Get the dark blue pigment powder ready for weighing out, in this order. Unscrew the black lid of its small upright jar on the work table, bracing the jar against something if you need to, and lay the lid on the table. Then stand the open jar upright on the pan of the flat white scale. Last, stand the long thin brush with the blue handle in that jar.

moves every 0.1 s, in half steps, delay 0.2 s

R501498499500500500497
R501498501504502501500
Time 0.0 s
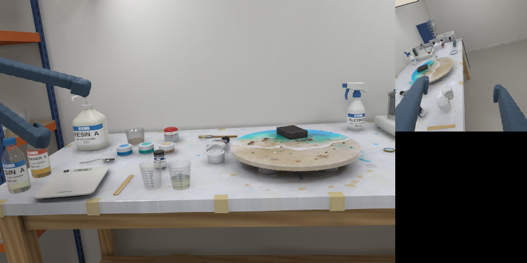C514 R423528437587549505485537408190e363388377

R506498506511506503491
R511500514522514509500
R515504524538522516489
R518506533549530519500
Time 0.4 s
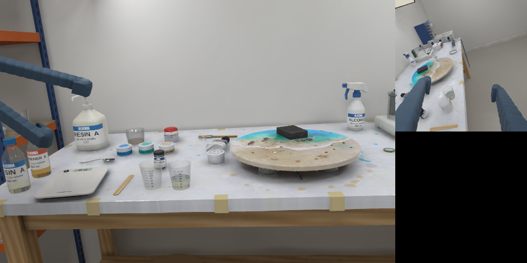C514 R424528438587549505483540410179e363388377

R519508537558538522490
R522508540562542524500
R525508540562544524489
R523508541559546524500
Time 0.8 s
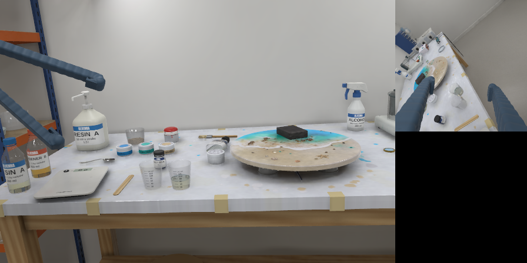C514 R428531446580560505454566441158e371385377

R522510543556548524490
R522512543553550523500
R522512540553550523491
R523512541552552525500
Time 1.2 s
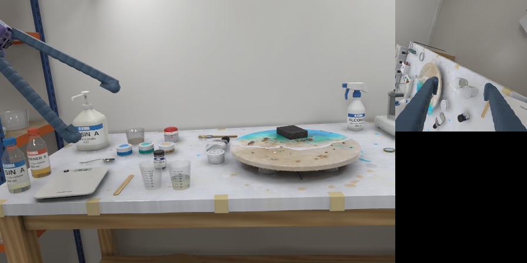C514 R433533455570571505429570494137e381382376

R523512541551554523491
R522512543548558523500
R522514543545558523491
R522516543543560525500
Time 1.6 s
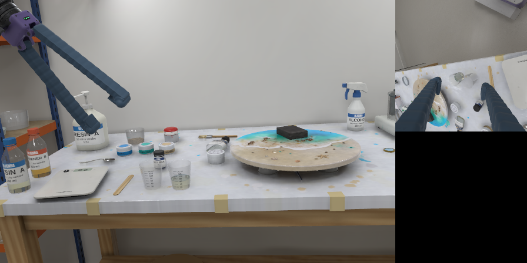C514 R438537465559580507428550548120e390381377

R523516541542562523492
R522516540539562523500
R522516543538564525492
R522516543535566525500
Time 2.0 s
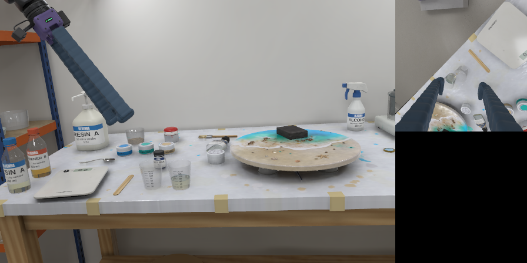C514 R442540473549587507450521584103e399382380

R523518541532566525492
R522520543529566525500
R523518541528568523493
R522520543526570524500
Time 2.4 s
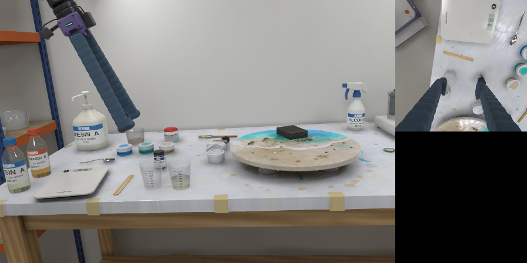C514 R447545483535593508504490599087e407385384

R522520543524570524494
R523522541521570524500
R523522544518572524493
R522522543517572523500
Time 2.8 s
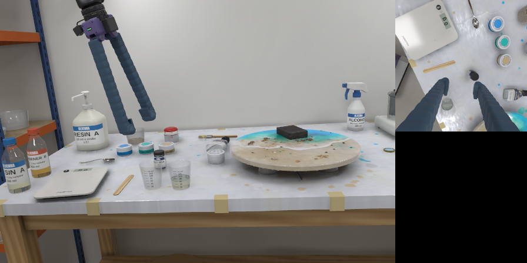C514 R452550493522597509556479580074e416390391

R522524543515572524496
R521522539511568523500
R521520533508560520500
R515514527507546516500
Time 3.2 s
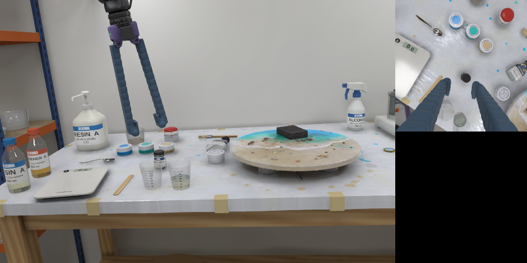C514 R457556502510599510593487536063e426397398

R510508516506530509500
R506502509504516504500
hold
hold
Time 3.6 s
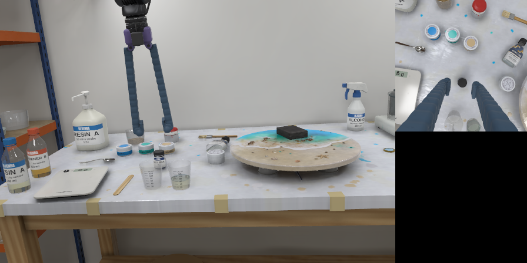C514 R460559507503599511600496507063e432403403

hold
hold
hold
hold
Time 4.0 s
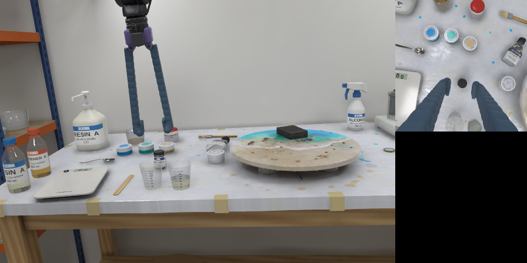C514 R460559508503599512600496504063e433403402

R501496499
hold
R500496497
hold
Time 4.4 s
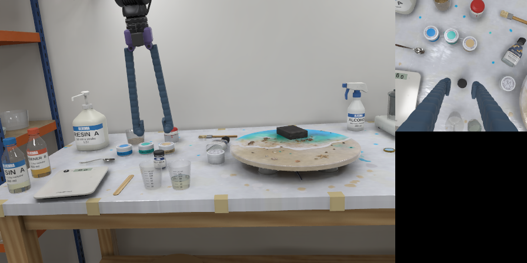C514 R460559508503599512600496505063e433403402

R501496499
R503498500500500500489
R503504500499502501500
R503514500494504503462
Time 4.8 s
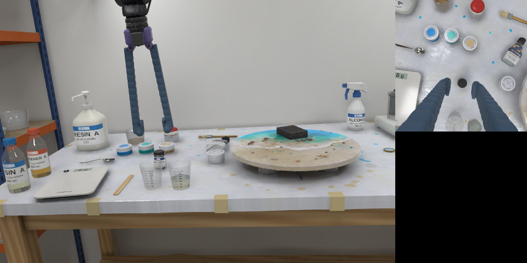C514 R460559507503599512600496505063e433403402

R507528504489506503500
R508540506486508503472
R508546506487508504500
R506544503490506504500
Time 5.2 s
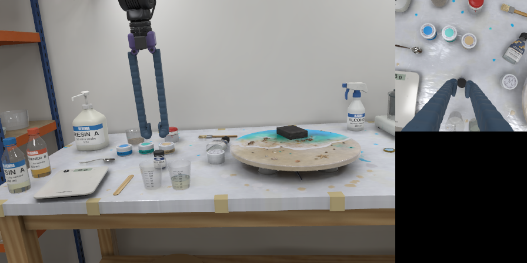C514 R461563508502600506600498501019e434408406

R503534500
R501526499500502500500
R500516497
R501514499
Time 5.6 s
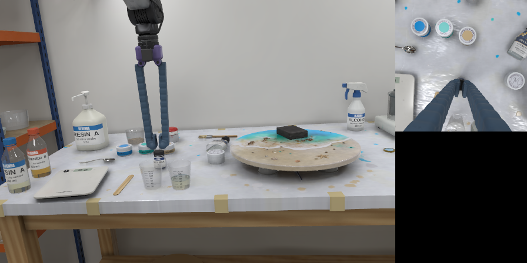C514 R462573509500600499600500497007e437420415

R501514501
R500516500
R500522500
R499526499
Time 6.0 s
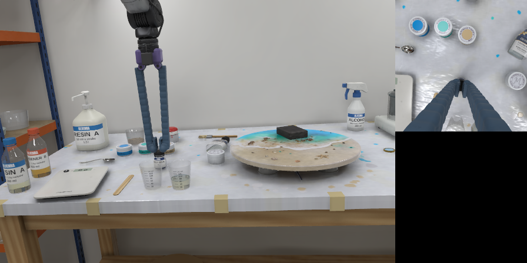C514 R462575509500600500600500497007e437421416

R500530500
R500534500
R500538500
R500540500
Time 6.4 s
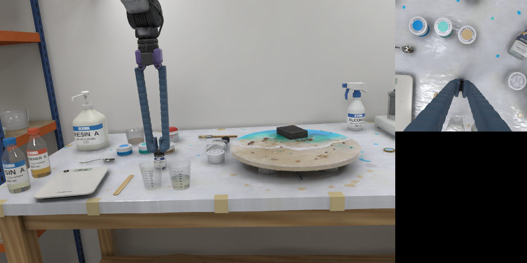C514 R462575509500600500600500497007e437421416

hold
hold
R499546499
R499550499
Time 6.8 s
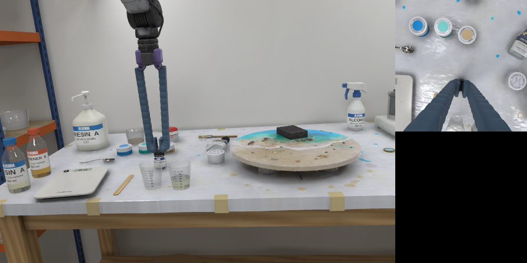C514 R462575509500600500600500497007e437421416

R500552500
R500556500
R499556499497496500500
R499558499497492500500
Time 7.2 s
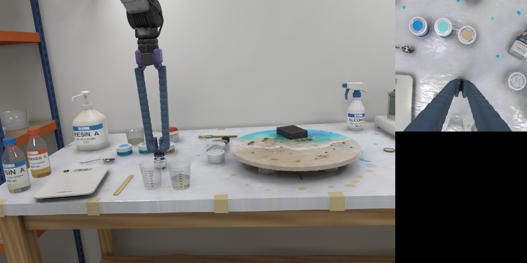C514 R462575509500600501600500497007e437421416

R499558499500486500500
R500558497500480500500
R499558499497474500500
R499558499497468500500
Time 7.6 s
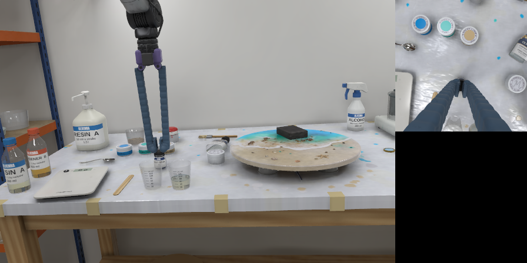C514 R462575509500600501600500504007e437421416

R499558499497460500500
R497558497499456501500
R497558497497454500500
R497558497497454500500
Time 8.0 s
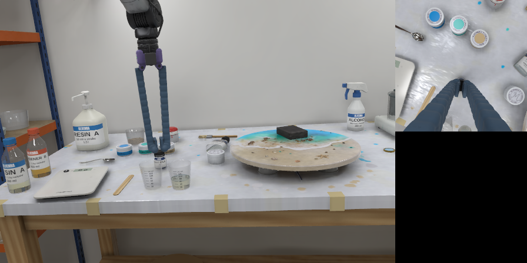C514 R462575509500600501597499523007e437421416

R497558497497470500500
hold
hold
R499542496
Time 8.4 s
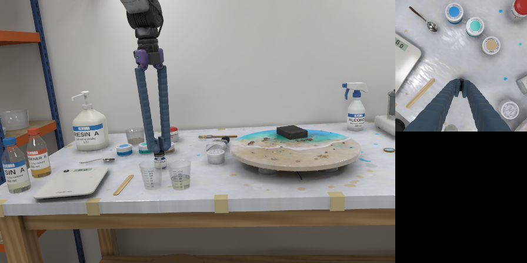C514 R462575509500600501587499549007e437421416

R499528496
R500514497
R501502496
R503496497
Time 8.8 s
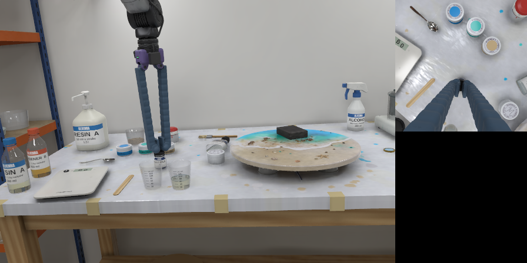C514 R462575509500600501587500550007e437421416

R501492499500498500540
R500492500500498500540
R499494499500500500540
R501498499500500500520
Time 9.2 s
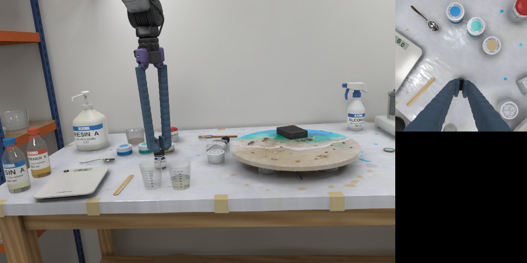C514 R462574509500600500586500551018e437420415

R501498499
hold
R500500500
R500508500
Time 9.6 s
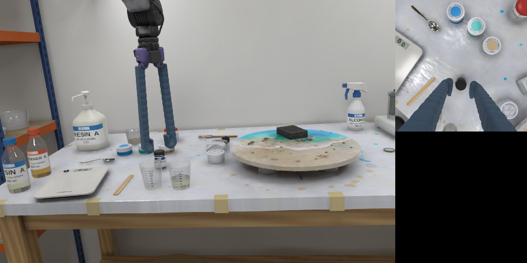C514 R462574509500600500586500551050e437420415

R501516499
R500518497500500500497
R501512499500500500494
R500504500
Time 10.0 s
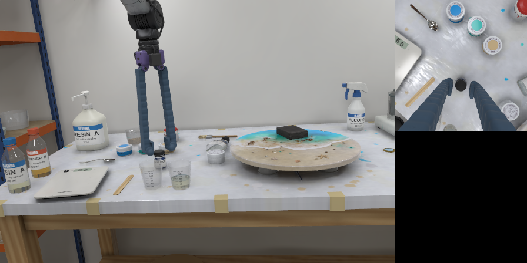C514 R462576509500600500586500551049e437421416

R500500500
R501498499500500500460
R501498499500500500460
R501498499501500501465
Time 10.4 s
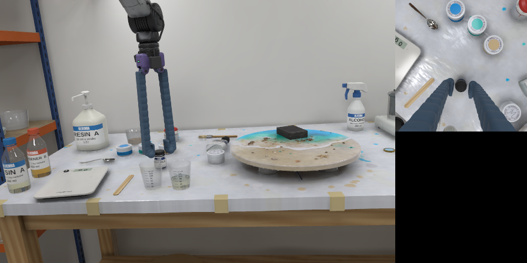C514 R462578509500600500586500551044e437422417

hold
R501500499500500500500
R500506500
R500512500500498500500
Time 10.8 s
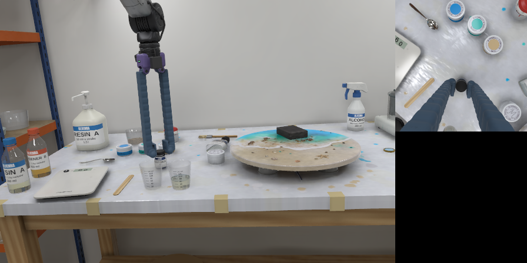C514 R462578509500600500586500551033e438422416

R500518500500484500500
R501522499500468500500
R500524497500446500500
R500524497500426500500
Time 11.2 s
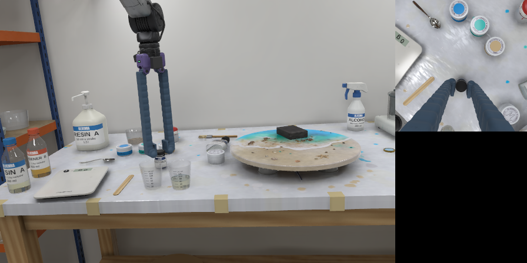C514 R462578509500600500582500557033e438422417

R499524499500418500500
R499524499500416500500
R499524496497416500500
R499524496497416500500
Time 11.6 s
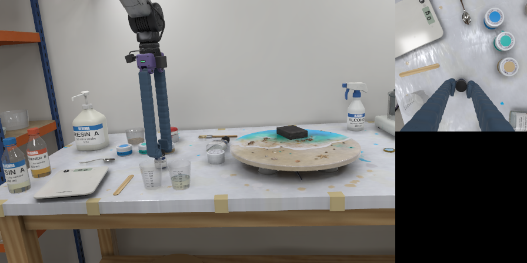C514 R463578509500600501548499588033e438422416

R497524494500416500500
R497526494500416500500
R497526491497416500500
R497526491497416500500
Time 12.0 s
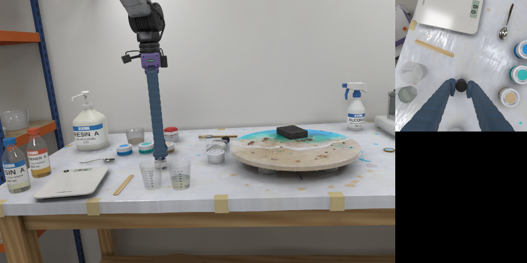C514 R463578510500600502481499598033e438422416

R497526491497416500500
R499526490497416500500
R499526490497416500500
R500526489497416500500
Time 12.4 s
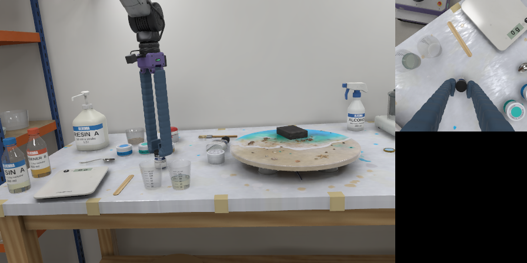C514 R463578510500600501433499574033e438422416

R500526489499416499500
R503528489499416499500
R503528489496416499500
R503528489496418499500
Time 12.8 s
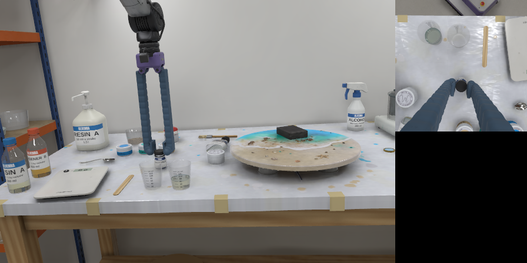C514 R462577510500600502402499521033e438422416

R504528490499418499500
R504528490499416499500
R504528490499416499500
R506528492499416499500
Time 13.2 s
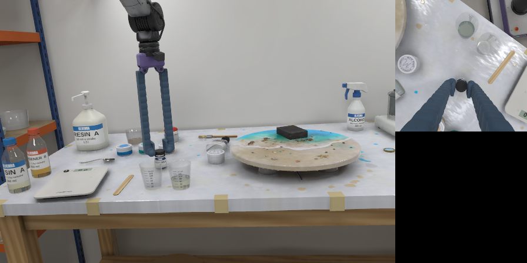C514 R462577510499600501411500454033e438422417

R506528492499416499500
R506530494499416499500
R506530494499416499500
R506530494500416500500
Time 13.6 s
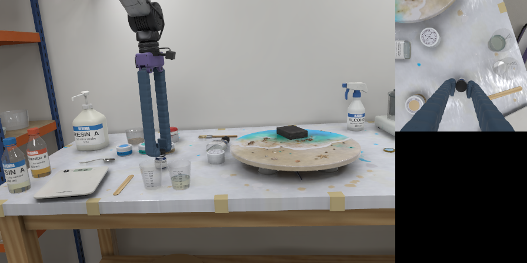C514 R462577510500600501454500411033e438422417

R506530494500416500500
R506530494500416500500
R504530496500416500500
R504530496499420499500
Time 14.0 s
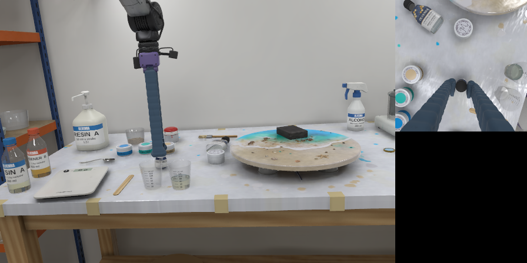C514 R462577509500600501507501400033e437422416

R504524496497434500500
R503518497497452500500
R503510497499460501500
R503502497499464501500
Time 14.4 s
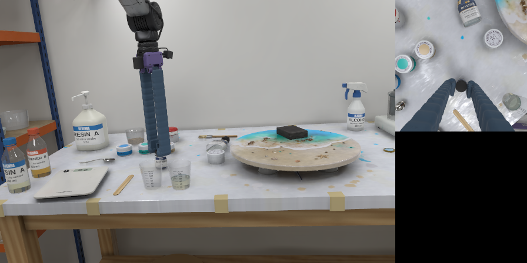C514 R462577509500600501562500422033e437421416

R503494497499478501500
R501486499500492500500
R501470499
R500462497
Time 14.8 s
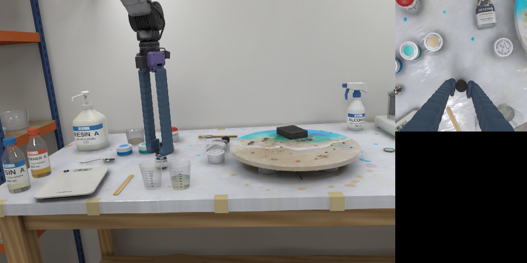C514 R462577509500600500577500436033e438422416

R500466497
R500474500
R500484500
hold
